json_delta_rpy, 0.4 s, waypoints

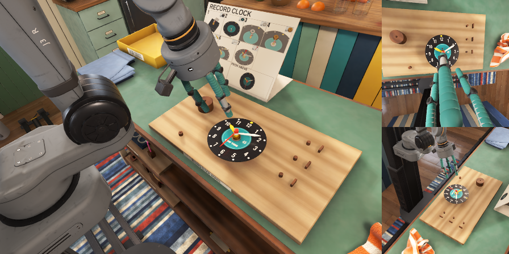R 466 -99 1091, 33 -8 -94, 63 -72 28, 61. Base. Camera 152 -400 1452, 41 58 -70, 72 -68 -14

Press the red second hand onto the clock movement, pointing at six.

{"done": true}
